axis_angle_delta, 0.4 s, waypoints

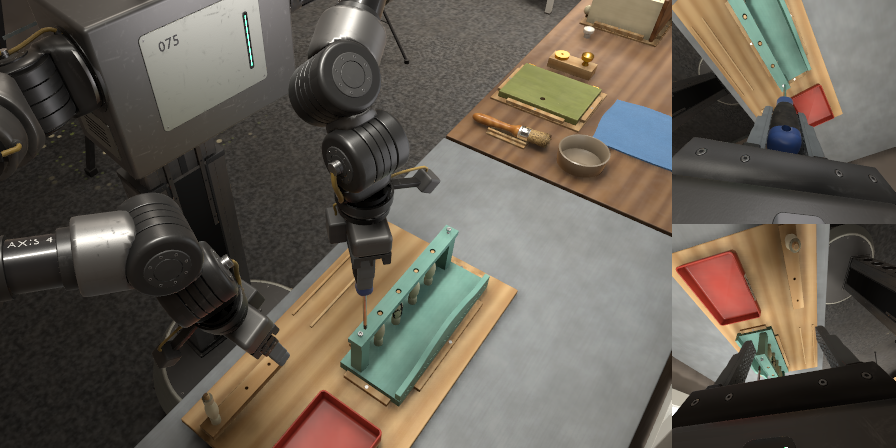R 459 -210 205, -4 31 -95, -99 -13 0, 84. L 527 -68 294, -1 0 -100, 82 -58 0, 32. Base. Camera 860 -433 925, -49 47 -74, 71 71 -2

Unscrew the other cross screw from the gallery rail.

right position: 0.0 0.0 0.0
left position: -0.1 0.0 0.2; rotation: 0.00 0.00 -1.00 41.5; gripper: 0.0
